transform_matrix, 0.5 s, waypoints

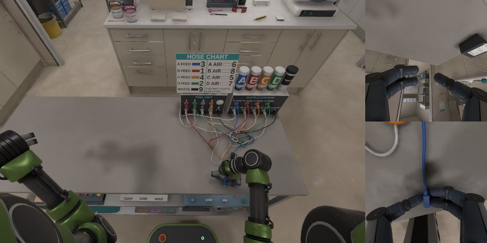R 348 -191 851, -10 3 -100, -24 -97 0, 13, tips 0 -15 129, 12 15 130, -12 15 130. L 412 583 1108, 61 32 -72, -41 91 5, 27, tips 0 23 129, 12 -21 130, -12 -21 130. Base. Head 0 54. Camera 104 1 1665, 58 0 -81, 0 -100 0
right matrix: 0.965 -0.243 -0.096 0.348 -0.242 -0.970 0.025 -0.191 -0.099 -0.001 -0.995 0.851; gripper: 0.013; thumb: 0.000 -0.015 0.129; index: 0.012 0.015 0.130; middle: -0.012 0.015 0.130
left matrix: -0.673 -0.414 0.613 0.412 -0.267 0.909 0.320 0.583 -0.690 0.051 -0.722 1.108; gripper: 0.027; thumb: 0.000 0.023 0.129; index: 0.012 -0.021 0.130; middle: -0.012 -0.021 0.130
base: 0.000 0.000 0.000
head: -0.002 0.950

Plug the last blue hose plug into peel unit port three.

right matrix: 0.965 -0.243 -0.097 0.348 -0.242 -0.970 0.025 -0.191 -0.100 0.000 -0.995 0.846; gripper: 0.000; thumb: 0.000 -0.003 0.123; index: 0.012 0.005 0.126; middle: -0.012 0.005 0.127
left matrix: -0.673 -0.414 0.613 0.412 -0.267 0.909 0.320 0.583 -0.690 0.052 -0.722 1.108; thumb: 0.000 0.022 0.129; index: 0.012 -0.022 0.130; middle: -0.012 -0.022 0.130
head: 0.001 0.950
